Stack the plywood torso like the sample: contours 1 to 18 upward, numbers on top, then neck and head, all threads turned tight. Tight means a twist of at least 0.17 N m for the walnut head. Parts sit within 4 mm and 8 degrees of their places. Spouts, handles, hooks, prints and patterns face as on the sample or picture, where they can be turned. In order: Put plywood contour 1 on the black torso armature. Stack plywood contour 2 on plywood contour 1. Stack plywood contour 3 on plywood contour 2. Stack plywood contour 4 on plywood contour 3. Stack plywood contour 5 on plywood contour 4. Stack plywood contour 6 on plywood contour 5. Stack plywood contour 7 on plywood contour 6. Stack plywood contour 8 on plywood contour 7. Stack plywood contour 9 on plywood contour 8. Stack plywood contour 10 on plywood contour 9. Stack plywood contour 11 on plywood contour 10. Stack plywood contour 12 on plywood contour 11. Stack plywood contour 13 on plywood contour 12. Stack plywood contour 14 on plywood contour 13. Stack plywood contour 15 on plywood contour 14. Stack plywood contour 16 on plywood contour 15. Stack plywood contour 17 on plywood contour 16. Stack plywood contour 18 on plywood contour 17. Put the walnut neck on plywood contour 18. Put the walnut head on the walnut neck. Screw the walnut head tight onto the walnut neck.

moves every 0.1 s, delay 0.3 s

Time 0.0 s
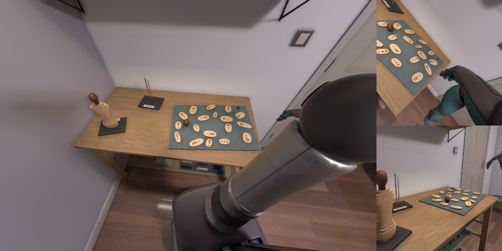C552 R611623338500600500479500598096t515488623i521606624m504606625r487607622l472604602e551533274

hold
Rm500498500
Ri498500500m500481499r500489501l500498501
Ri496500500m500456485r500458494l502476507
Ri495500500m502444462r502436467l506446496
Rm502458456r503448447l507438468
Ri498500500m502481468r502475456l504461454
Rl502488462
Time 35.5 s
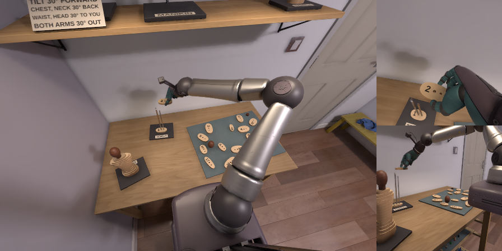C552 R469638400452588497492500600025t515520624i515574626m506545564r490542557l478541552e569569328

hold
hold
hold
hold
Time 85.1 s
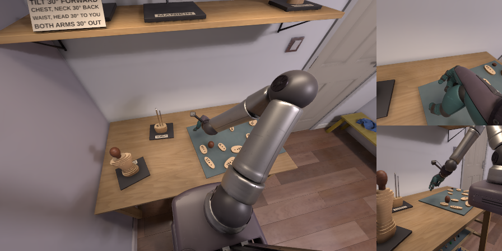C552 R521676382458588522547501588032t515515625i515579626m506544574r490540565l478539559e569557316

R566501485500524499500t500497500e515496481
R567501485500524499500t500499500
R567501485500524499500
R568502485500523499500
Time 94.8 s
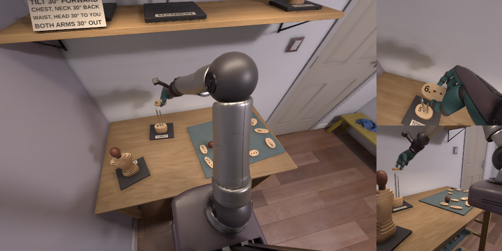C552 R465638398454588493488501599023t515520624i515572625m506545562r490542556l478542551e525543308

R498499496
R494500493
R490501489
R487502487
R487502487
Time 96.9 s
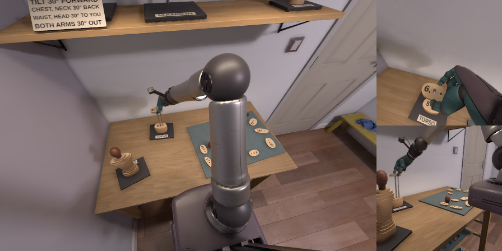C552 R459648392454589493488502599023t516520624i515572625m506545562r490542556l478542551e524545312

R501558499
R501566499
R501566499
R501554499
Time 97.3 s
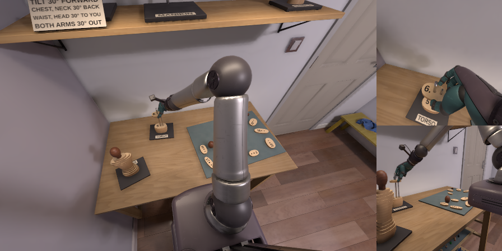C552 R459659392454589493488501599023t516520624i515572625m506545562r490542556l478542551e527550318

R501538499t501513498i501487498r500501500
R501522499t500505499i500496499r500501500
R501512499t500499500i500501500r500499500
Rt500497500i501503500r500499500
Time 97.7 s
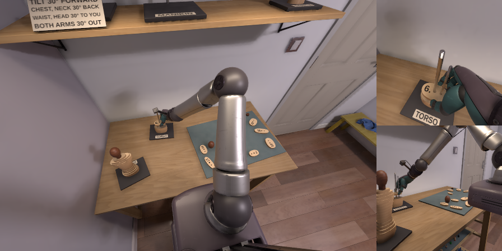C552 R458679391454589493488501599023t516520624i515572625m506545562r490542556l478542551e535565334

R501502499t500495500i501504500
Rt500485500i500515500m500499505r500499504l500498503
Rt500488500i500513500m500498507l500499503
Rt500492500m500499508r500499507l501498506
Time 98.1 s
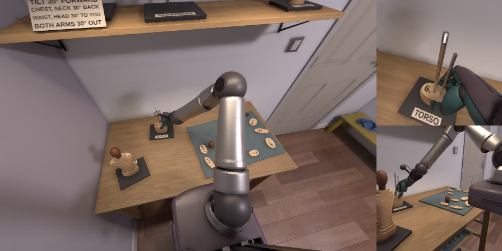C552 R458683392454589493488501599028t516517624i516575626m506545562r490542556l478542551e537571338

Ri500502500m500499507l501499503
Rm500500505r500499504l501498504
Rr500500502l501499503
R502498499t500497500i500503500r500500502
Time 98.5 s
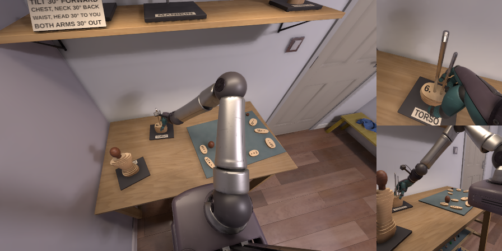C552 R458683392454589493488501599045t516506624i515588626m506544571r490541563l478540556e537571338

R506491499r500500502
R513482498l500500501
R525472497
R538466495
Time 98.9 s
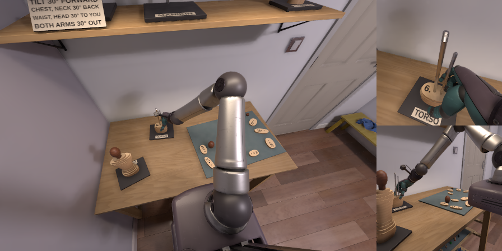C552 R459683391454589493488501599047t515504624i515589626m506544574r490540565l479539559e537571338

R551470492500501500500
R561479489500503500500
R566490486500506500500
R569498484500510500500
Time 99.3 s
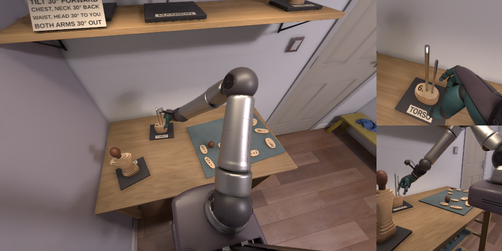C552 R467675391454589494488501599049t516503624i515591626m506544574r490540566l479539559e541564333

R569503482500513500500e554500477
R569507481500516500500e551502477
R569509481500518500500
R568510480500519500500
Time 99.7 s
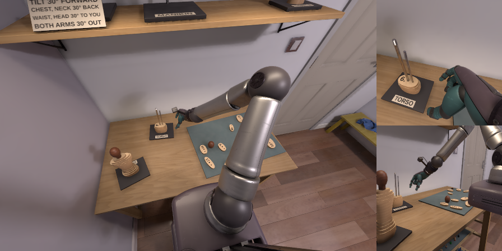C552 R487671387454589497495501600049t516503624i515591626m506544574r490540566l479539559e557560325

R568510480500521500500
R567510479500522500500
R567510478500522500500
R567510477500523500500
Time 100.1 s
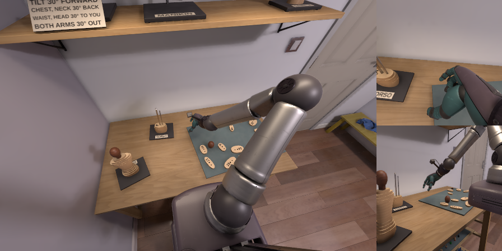C552 R509674382454589506515501599049t516503624i515591626m506544574r490540566l479539559e572560318

R567510477500523499500
R566509476500524499500e526504472
R566509475500524499500e524504471
R566508473500524500500e523503469
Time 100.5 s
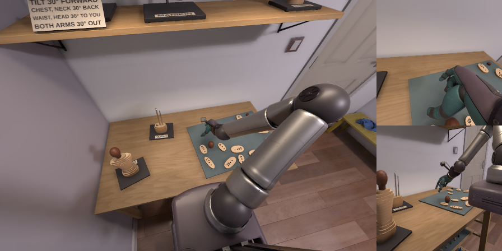C552 R531678376457589518539501592049t516503624i515591626m506544574r490540566l479539559e583561309

R565506473500524500500e519501469
R564504471500524500500e516499468
R564503470500523499500e513497467
R564501469500522499500e510495466
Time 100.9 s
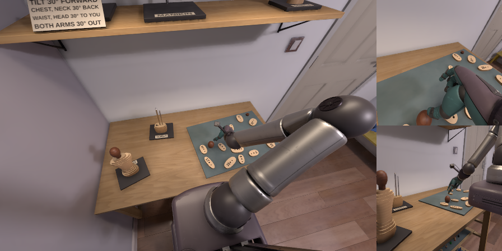C552 R552681368463589528562501579049t516503624i515591626m506544574r490540566l479539559e591562300

R563500468500521499500e507494465
R562499467500521499500e505493464
R561499465500520500500e503493464
R560499465500519500500e502494464
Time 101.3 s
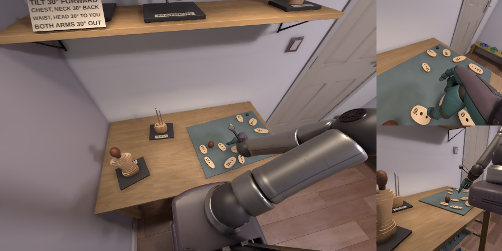C552 R573682360472589536579500561049t516503624i515591626m506544574r490540566l479539559e596562289

R559502465500517500500e504498466
R555506468499514499500e507503470
R541510476499510499500
R527513485
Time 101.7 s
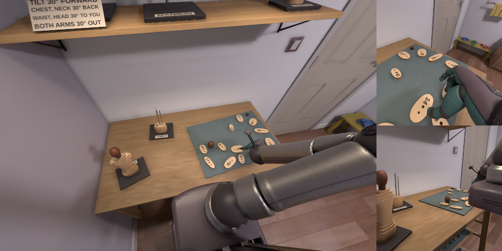C552 R593681349481589542591500542049t516503624i515591626m506544574r490540566l479539559e597560278

R514513493500503500500
R506510498
R502506500
hold
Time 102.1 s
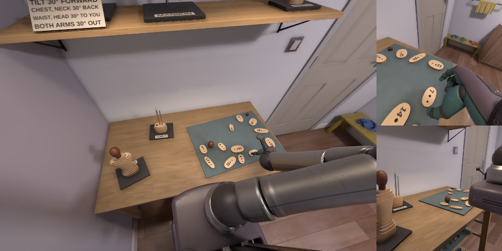C552 R606685342485589543595500532049t516503624i515591626m506544574r490540566l479539559e601563270

R499501500
hold
hold
hold
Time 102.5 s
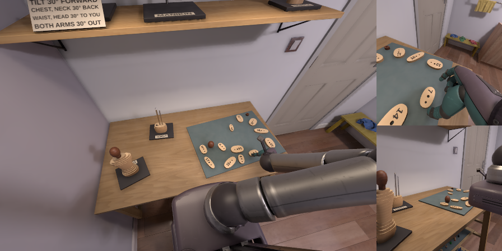C552 R607687342486589543595500531049t516503624i515591626m506544574r490540566l479539559e602564270

hold
R498500500
hold
hold
R498499500
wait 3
R497507506
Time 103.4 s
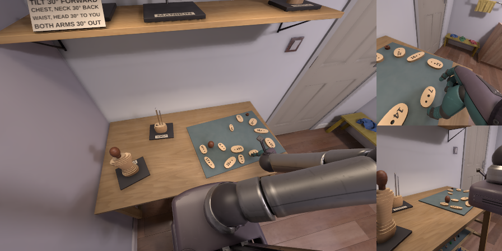C552 R607687342486589543595500531049t516503624i515591626m506544574r490540566l479539559e602565270

R495515511
R495521514
R495522513
R496520509
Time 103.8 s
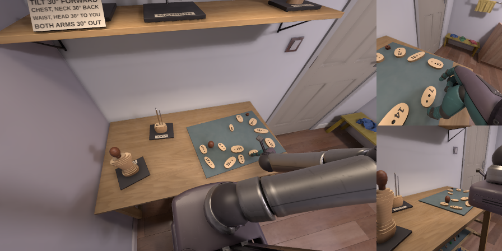C552 R606688343486589543595500531049t516503624i515591626m506544574r490540566l479539559e603565271

R497518506t500507500i500495500
R498514503t500512500i500489500
R499510501
R499506500t500504500i500496500
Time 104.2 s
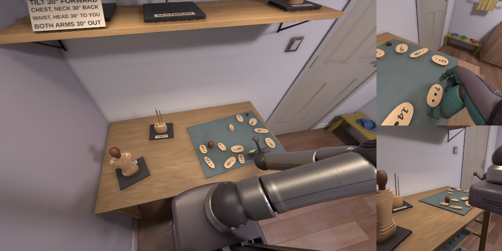C552 R605694347485589543595500531049t516503624i515591626m506544574r490540566l479539559e607572276

Rt499503500i500497500
Rt499510499i500490499m500500498r500500498l500501498
Rt500517498i501484498m500500497r500500497l501500497
Rt500518498i501483498m500500497
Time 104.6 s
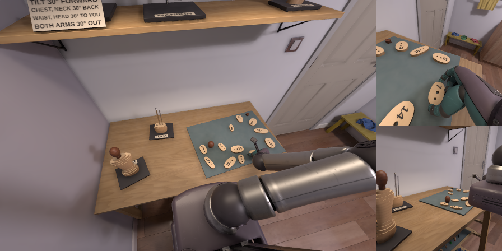C552 R605698347486589543595500531039t516510624i515584626m506544574r490540566l479539559e609576278

Rt500519498i501482498m500500497r500500497l501500497
R499496500t500519498m500500497r500500497
R499491500i501482498m500500497l500500498
R499482500m500500497r500500497l500500498
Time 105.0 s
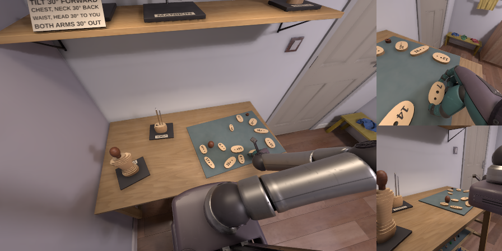C552 R605698348486589543595500531038t516511624i515583625m506544571r490540563l479539556e609576278

R499476499
R499479499m500500497r500501497l500501498
Re493488495
Rm500500497l500501498
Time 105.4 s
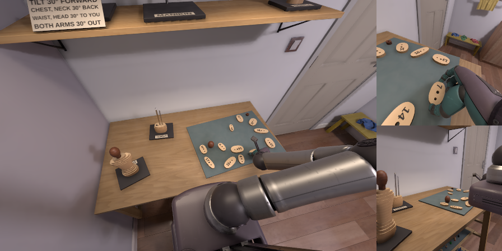C552 R605694347486589543595500531037t515511624i515583625m506544567r490540559l479539554e607572278

Rm500501498r499501498l500501499
hold
hold
R496492500m500501499r500502499l500501499
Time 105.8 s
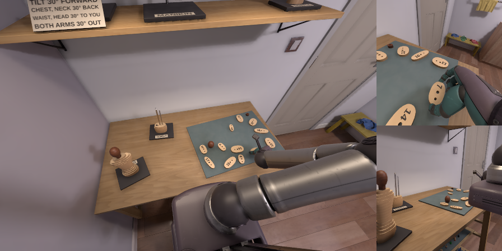C552 R605691347486589543595500531038t515511624i515583625m506544564r490541557l479541552e605569277

R491484501500499500500
R478472504500494500500
R465465506500487500500
R454463508500481500500
R449465508500477500500e472470488
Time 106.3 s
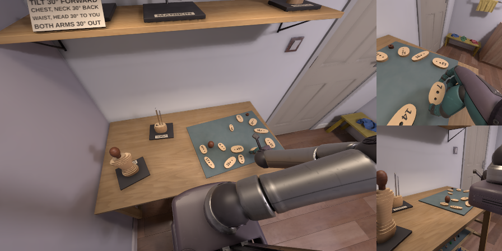C552 R604689347485589543595500532038t515511624i515583625m506545563r490543556l478542551e603567276

R449470508500476500500
R451473508500475500500
R452476508500474500500
R454478508500474500500
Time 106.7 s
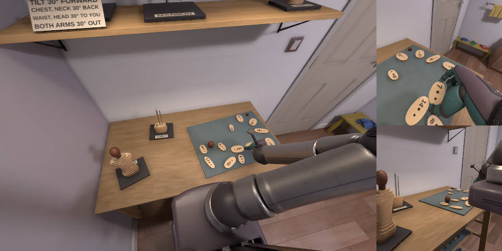C552 R589677350477589539587500550038t515511624i515583625m506545562r490543556l478542551e592554274

R455480508500474500500
R456482508501475501500
R457482508501475501500
R458483508500475501500
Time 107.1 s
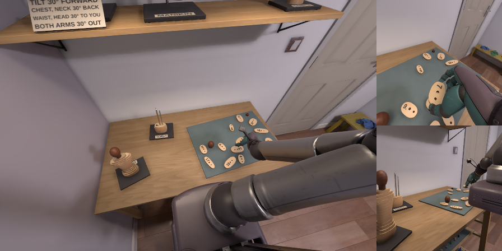C552 R575670352469589532572500570038t515511624i515583625m506545562r490543556l478542551e588550271

R460483508500475500500
R460484508500475500500
R460485507500475501500
R460485507500474501500
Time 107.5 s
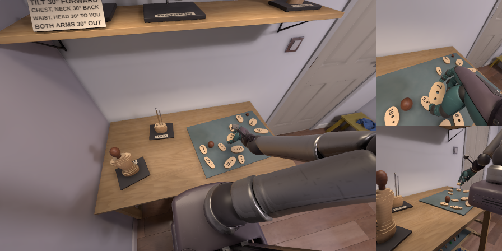C552 R561664355461589523550500587038t515511624i515583625m506545562r490543556l478542551e586549268

R461485508500474501500
R461485507500475501500
R462485508501475500500
R461485507501475500500
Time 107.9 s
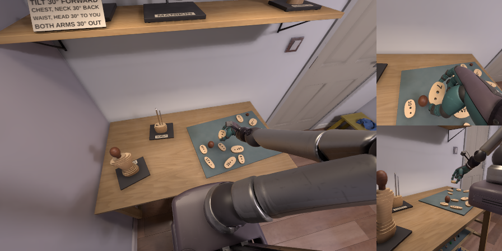C552 R547659357455589509521501598038t515511624i515583625m506545562r490543556l478542551e589551268

R461485507500475500500
R461485507500475501500
R461486507500475501500
R461486508500475501500
